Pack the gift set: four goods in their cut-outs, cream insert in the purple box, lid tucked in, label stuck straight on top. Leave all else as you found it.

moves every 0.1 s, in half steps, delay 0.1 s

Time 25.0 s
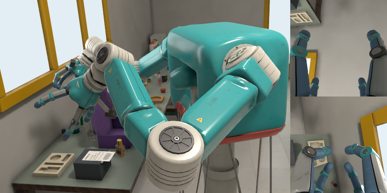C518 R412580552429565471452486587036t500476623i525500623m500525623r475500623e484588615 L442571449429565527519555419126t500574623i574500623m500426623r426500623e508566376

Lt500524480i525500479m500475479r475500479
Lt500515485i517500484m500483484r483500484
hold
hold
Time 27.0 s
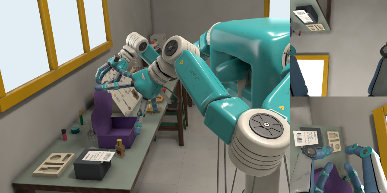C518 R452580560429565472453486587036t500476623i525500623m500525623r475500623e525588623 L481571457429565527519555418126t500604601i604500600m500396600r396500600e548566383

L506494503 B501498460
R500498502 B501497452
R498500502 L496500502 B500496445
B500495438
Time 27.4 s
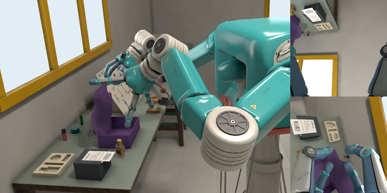C518 R460580577426565481464486592036t500476623i525500623m500525623r475500623e537588629 L476571471433565536508555417126t500604601i604500600m500396600r396500600e534566388

B501493435
B501491431
R498500502 L496500502 B500489428
B499487426
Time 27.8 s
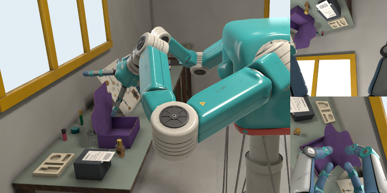C518 R476580601424565496484486598036t500476623i525500623m500525623r475500623e562588636 L470571494442565549491555417126t500604601i604500600m500396600r396500600e511566401

B499484424
B499481424
B499479422
B499477422
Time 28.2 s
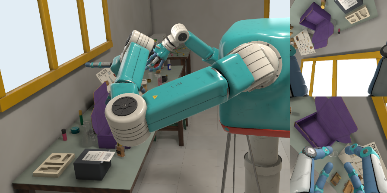C518 R500580624425565514507486599036t500476623i525500623m500525623r475500623e591588638 L469571522454565561472555421126t500604601i604500600m500396600r396500600e487566421

L502496500 B500474424
B501471426
R500500502 B502469429
B504467434
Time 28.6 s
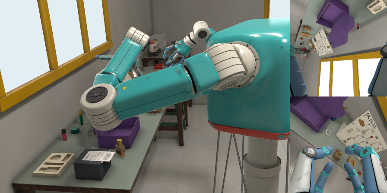C518 R528580640430564531529486595036t500476623i525500623m500525623r475500623e620588633 L474571547469565570455555429126t500604601i604500600m500396600r396500600e469566446

B505465442
B506463459
L498500498 B505462470
R498496498 L498498496 B504460478
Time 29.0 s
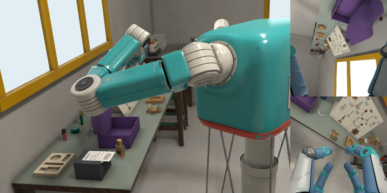C518 R554580650438565544547486587036t500476623i525500623m500525623r475500623e644588624 L483571570484565574442555440126t500604601i604500600m500396600r396500600e457566472

B503459481
B503458482
R502498498 L504496498 B503457490
R500498498 B504456498
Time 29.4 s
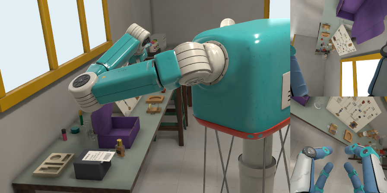C518 R561580652440565548552486584036t500476623i525500623m500525623r475500623e651588620 L485571576488565575438555443126t500604601i604500600m500396600r396500600e454566482

L500498496 B510456498
B520456498
L498500504 B530456500
B540456496
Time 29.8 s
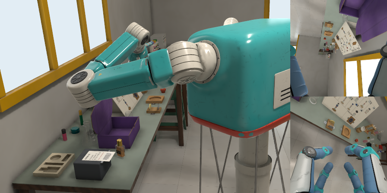C518 R565579657443564551557486581036t500476623i525500623m500525623r475500623e654588620 L486570585492565576435555447126t500604601i604500600m500396600r396500600e449566492

B550457491
B557457487
B563457484
B567457481
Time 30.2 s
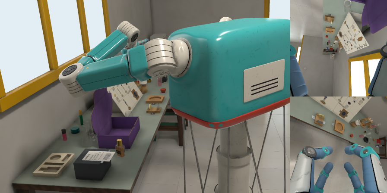C518 R565579677448564556564486576036t500476623i525500623m500525623r475500623e651588631 L480570612499565576431555453126t500604601i604500600m500396600r396500600e437566520

B570457479
B569457480
B567457482
B564456485
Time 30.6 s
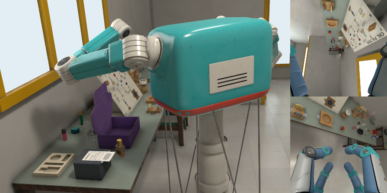C518 R568580703455565562573486567036t500476623i525500623m500525623r475500623e648588646 L476571649509565576426555462126t500604601i604500600m500396600r396500600e422566562

B559456488
B551456493
B542455498
B532455505
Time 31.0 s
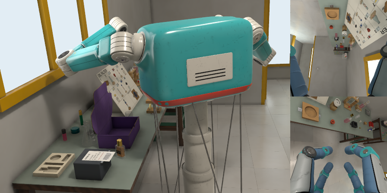C518 R573580724462565566579486560036t500476623i525500623m500525623r475500623e646588659 L475571679516565574422555469126t500604601i604500600m500396600r396500600e413566600

R501494492 B521454512
B509454518
hold
hold
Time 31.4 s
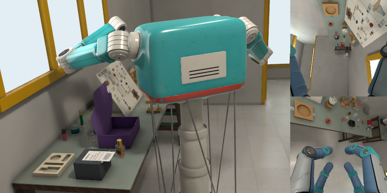C518 R570580731461565566579486560036t500476623i525500623m500525623r475500623e645588667 L473571686516565574422555469126t500604601i604500600m500396600r396500600e410566612

hold
hold
hold
hold
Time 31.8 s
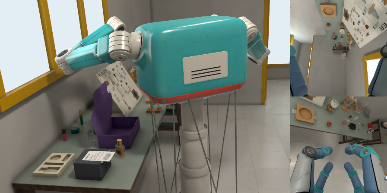C518 R568580731461565565578486561036t500476623i525500623m500525623r475500623e642588670 L472571685515565575423555468126t500604601i604500600m500396600r396500600e410566608

hold
hold
hold
L489494491 B500500500
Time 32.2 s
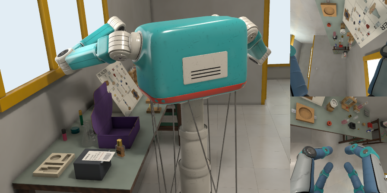C518 R569580730461565566578486561036t500476623i525500623m500525623r475500623e643588669 L472571685515565575423555468126t500604601i604500600m500396600r396500600e410566609

L476490478t500499501i496500504m500504504r504500504
L456486460t500498503i495500505m500505505r505500505
R504496496 L439484445i497500503m500503503r503500503
L421484427498500502500t500498502i501500499m500499499r499500499
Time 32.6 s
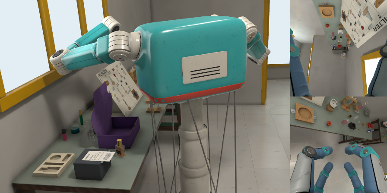C518 R569580731461565565578486561036t500476623i525500623m500525623r475500623e643588670 L465569680515565575423555468126t500602603i598500607m500402607r402500607e406565603

L408490416494500503500t500496502
R496498500 L404498412490500505500t500497502
L408506412488498505500i501500498m500499498r499500498e480454351
L416514413485498507500e496456364
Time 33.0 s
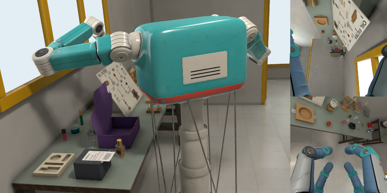C518 R569580731461565565578486561036t500476623i525500623m500525623r475500623e643588669 L445568662513569571421551465126t500598605i599500606m500401606r401500606e396558575

L426520418485498509500e508484391
R502498498 L428528418485498509500i503500497m500497497r497500497e516536408
L426540412483498510500i504500496m500496496r496500496e524558415
L427552406481496512500e530560415
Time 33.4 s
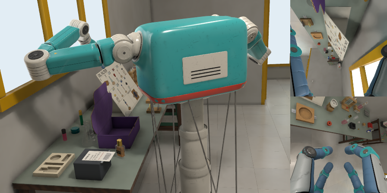C518 R569580730461565565578486561036t500476623i525500623m500525623r475500623e643588669 L429574643508577563419542459126t500598606i597500607m500403607r403500607e397556550

L435558403481496512500i501500498m500499498r499500498e539558416
L443566405481496510500
L449572406481496510500i501500499m500499499r499500499
L455580406479496510500i503500497m500497497r497500497
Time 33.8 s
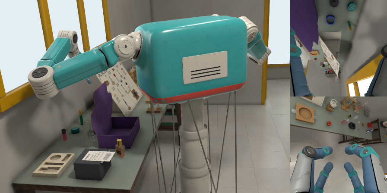C518 R569580730461565566578486561036t500476623i525500623m500525623r475500623e643588669 L415587623501585552417530453126t500598606i597500608m500403608r403500608e405568531

L461582407479498508500
L466584411479498508500i501500499m500499499r499500499
L470586410479498508500i500500499r500500499
L472588410478498506500
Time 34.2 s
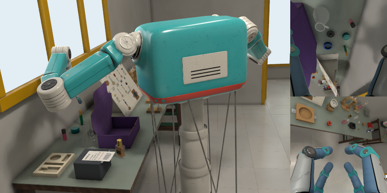C518 R569580730461565566578486561036t500476623i525500623m500525623r475500623e643588669 L407606602495592538416517448126t500598606i599500606m500401606r401500606e417576515

L472588412478498504500e554520459
L470586414476498502500i504500496r496500496e547516466
L468586415476498498500
L466586413476500496500t500496503i503500497r497500497
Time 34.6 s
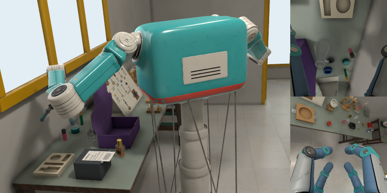C518 R569580730461564566578486561036t500476623i525500623m500525623r475500623e643588669 L400625582493597522416506446126t500598606i598500607m500401606r402500607e429579505

L464584413477500494500t500499500i504500495m500496495r496500495
L465574421479500494500t500501499i499500501m500500499r501500501
L466564431484500495500
L471546446488500497500t500501499m500498498
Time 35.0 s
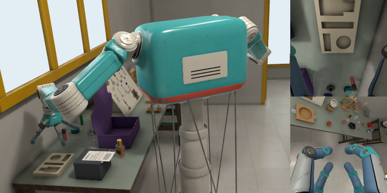C518 R569580730461564566578486561036t500476623i525500623m500525623r475500623e643588669 L393643564498600506416502445126t500597606i600500605m500402607r400500605e433578501

L481530466492500497500
L490514483494500499500
Lm500500499
hold
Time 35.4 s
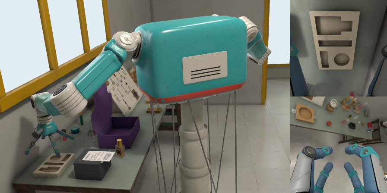C518 R569580730461565566578486561036t500476623i525500623m500525623r475500623e643588669 L390649557500600500416500445126t500597606i599500606m500400605r401500606e432578502

Lt500492506i491500508m500508507r509500508
Lt500501500i502500498m500493493r498500498
Lt500502498i501500498m500494494r499500498
Li503500497m500494495r497500497
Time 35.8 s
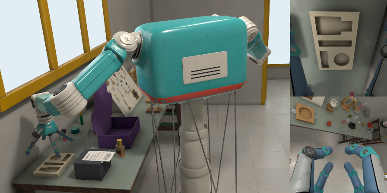C518 R569580730461565566578486561036t500476623i525500623m500525623r475500623e643588669 L390649557500600500416500445126t500595608i597500608m500403608r403500608e432578502

L500496500t500498502i499500501m500501501r501500501
Lt500501499i501500499m500502501r499500499
hold
hold
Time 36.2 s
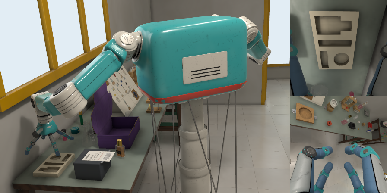C518 R569580730461565566578486561036t500476623i525500623m500525623r475500623e643588669 L389648557500600500416500445126t500596607i598500607m500403608r402500607e432578502

L502504498
L504512496
L507524493
L509534491
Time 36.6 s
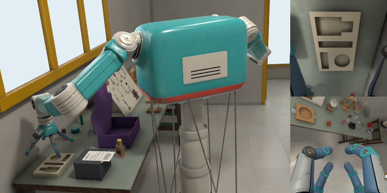C518 R569580730461565566578486561036t500476623i525500623m500525623r475500623e643588669 L390650557500600500416500445126t500597606i599500606m500405610r401500606e432578502

L507540491
L505542493e512526505
L504538496502500500500e511526507
L504534498e507522507
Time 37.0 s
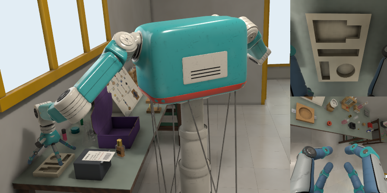C518 R569580730461565566578486561036t500476623i525500623m500525623r475500623e643588669 L392660555500600500416500445126t500597606i599500606m500405610r401500606e435582502

L500530498e503518510
L500526500
L500518500
L500512500
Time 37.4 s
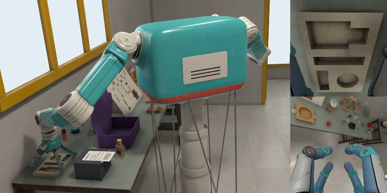C518 R569580730461564566578486561036t500476623i525500623m500525623r475500623e643588669 L392666555500600501416501445126t500597606i599500606m500405610r401500606e436586504

hold
hold
Lt500496503i495500503m500493493r505500503
Lt500495504i495500504m500502500r505500504
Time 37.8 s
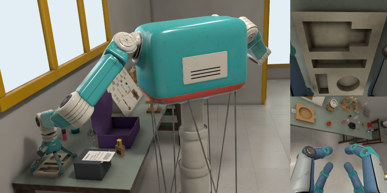C518 R569580730461565566578486561036t500476623i525500623m500525623r475500623e643588669 L392667555500600501416500446126t500597606i599500606m500405609r401500606e436587505

Li494500504m500503502r506500504
Lt500497503i496500503m500505503r504500503
Lt500497503m500500499
hold
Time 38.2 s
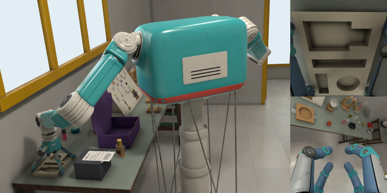C518 R569580730461565566578486561036t500476623i525500623m500525623r475500623e643588669 L392667555500600501416500446126t500592611i591500611m500410614r409500611e436587505

Lm500497496
Lm500497496
Lm500494494
Lt500497502i497500502m500489490r503500502
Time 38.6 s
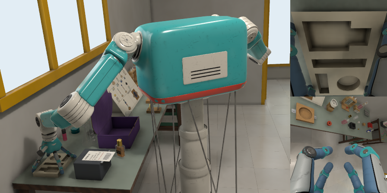C518 R569580730461565566578486561036t500476623i525500623m500525623r475500623e643588669 L392667555500600501416500446126t500590612i590500612m500410614r410500612e436587505

Lt500500499i499500500m500488489r501500500
Lt500500499m500499498
Li501500499m500506504r499500499
Lm500507505
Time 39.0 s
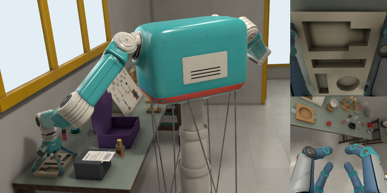C518 R569580730461565566578486561036t500476623i525500623m500525623r475500623e643588669 L392667555500600501416500446126t500589612i589500613m500403608r411500613e436587505

Lm500501500
Lm500497496
Lt500499501i496500503m500488489r504500503
Lt500496503i491500505m500492493r509500505
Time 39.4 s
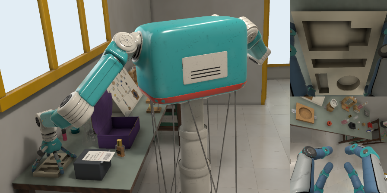C518 R569580730461565566578486561036t500476623i525500623m500525623r475500623e643588669 L392667555500600501416501446126t500589612i589500612m500409613r411500612e436587505

Lt500495504i490500506m500495496r511500506
Lt500493504i489500506m500501501r511500506
Lt500493504i487500507m500504503r511500506
Lt500493504i487500507m500504503
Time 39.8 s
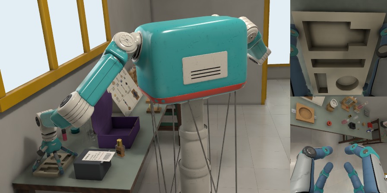C518 R569580730461564566578486561036t500476623i525500623m500525623r475500623e643588669 L392667555500600501416500445126t500586614i586500615m500404608r417500616e436587505

hold
Li486500507m500501501r508500504
hold
Lt500496502i490500505r505500503
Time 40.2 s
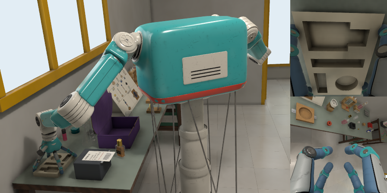C518 R569580730461565566578486561036t500476623i525500623m500525623r475500623e643588669 L392667555500600501416500445126t500585615i585500615m500407611r418500617e436587504

Lt500499501i497500502r502500501
Lt500501499i501500499m500499499r499500499
Lt500502498i502500498m500497497r498500498
Lt500503498i503500498m500495496r497500498
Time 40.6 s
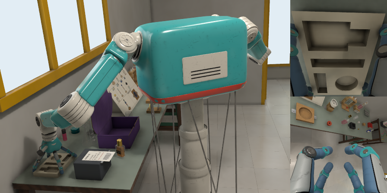C518 R569580730461565566578486561036t500476623i525500623m500525623r475500623e643588669 L392667555500600501416500445126t500586614i587500614m500407611r417500616e436587504

Lt500504497i504500498m500494495r495500497
Lt500511492i511500492m500492493r487500492
Lt500509493i509500493r488500492
Li506500496m500498498r491500494
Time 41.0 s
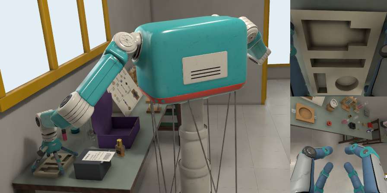C518 R569580730461565566578486561036t500476623i525500623m500525623r475500623e643588669 L392667555500600501416500445126t500594608i595500609m500400605r408500611e436587505

Lm500501501
Lm500502502r499500499
L502498500
L502498500500502500500
